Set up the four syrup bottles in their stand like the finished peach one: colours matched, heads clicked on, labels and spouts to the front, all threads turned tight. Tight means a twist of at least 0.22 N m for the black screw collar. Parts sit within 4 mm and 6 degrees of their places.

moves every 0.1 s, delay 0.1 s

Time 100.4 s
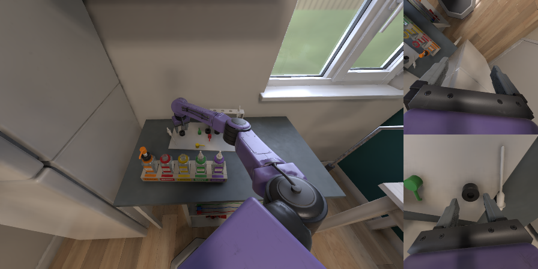C546 R467656412491598518411500455054e534591346 L402532260500600500421500438094e409517186 E462546

R500514499e499508497
R500509500
R500504500
hold
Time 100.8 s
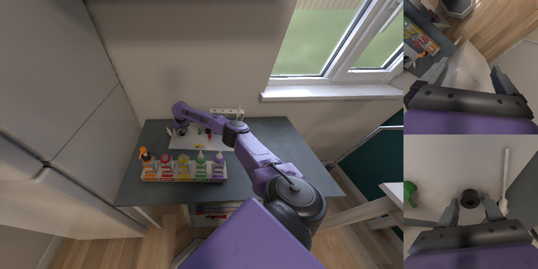C546 R467659411491598518411500455054e533593345 L402532260500600500421500438094e409517186 E462546

hold
hold
R500500500500500500479
hold
hold
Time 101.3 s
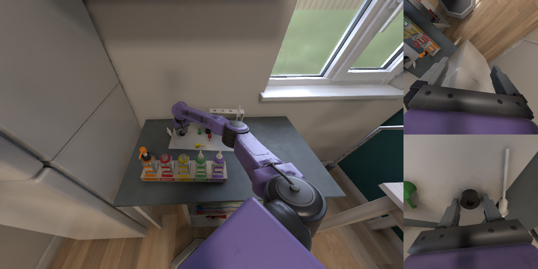C546 R467660411491598518411500455037e533593345 L402532260500600500421500438094e409517186 E462546

hold
R501498499500499500500
R502486497500495499495
R505472492500488497500
R509460480500471493500e528488506
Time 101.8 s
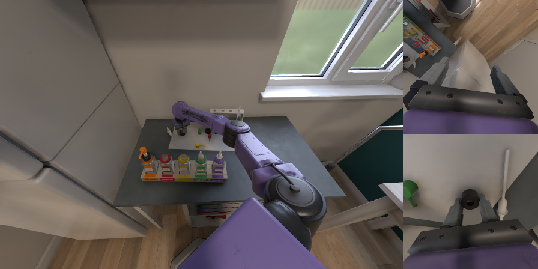C546 R468656410491598518413501451038e535592345 L402532260500600500421500438094e409517186 E462546

R515455468500455489500e536487506
R518457460499443487500e538490504
R521461457498438486500e537489502
R521466456497436486500e532489501
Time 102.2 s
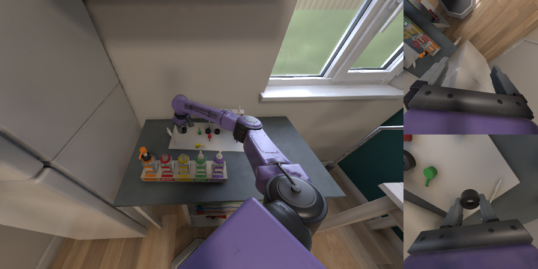C546 R473642400494599515452510413037e547588347 L402532260500600500421500438094e409517186 E462546

R521469455496435487500e529490500
R520471455495435488500e525491499
R521472455494435489500e524493498
R521472455494435490500e521492498
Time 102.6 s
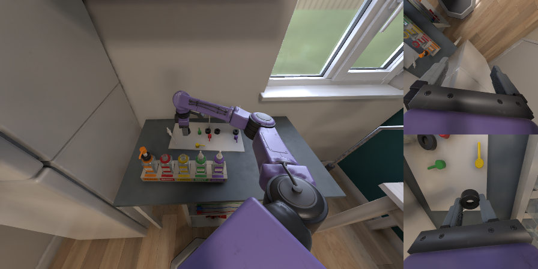C546 R480633385500600509523508403037e557585347 L402532260500600500421500438094e409517186 E462546

R521472455493434491500e519491498
R520471455492434492500e519493497
R521472456491434492500e517493497
R521472456490435493500e516492497
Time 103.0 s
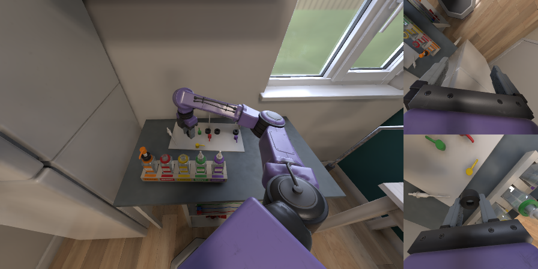C546 R487624371505600503582498443037e563583346 L402532260500600500421500438094e409517186 E462546

R521472456490435494500e515491497
R521472456489435496500e514489497
R520472455488435497500e514485497
R520474455487435498500e514480497
